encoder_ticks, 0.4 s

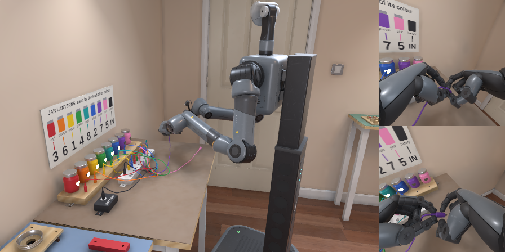R joints 12 15 -51 108 0 -63 99, 495 90 109, 4 71 -71, 91 -31 -26, 7, tips 16 30 107, 25 63 108, 6 44 68, -13 41 60. L joints -14 22 -15 125 40 -46 32, 490 113 131, 12 -74 -67, -99 -6 -11, 0, tips 24 -41 123, 25 -60 123, 6 -35 75, -12 -33 68. Torso joints 727. Base. Camera -283 1255 617, 48 -82 -31, -86 -50 1
2182,2218,1468,3281,2044,1326,3180,7,16,30,107,25,63,108,6,44,68,-13,41,60,1884,2297,1876,3472,2502,1530,2412,0,24,-41,123,25,-60,123,6,-35,75,-12,-33,68,727,0,0,2048

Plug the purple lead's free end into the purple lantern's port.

2171,2237,1478,3304,2055,1324,3169,7,17,30,108,25,63,109,6,43,74,-13,40,66,1883,2297,1876,3473,2501,1530,2412,0,25,-47,120,25,-54,121,6,-35,75,-13,-33,68,727,0,0,2048
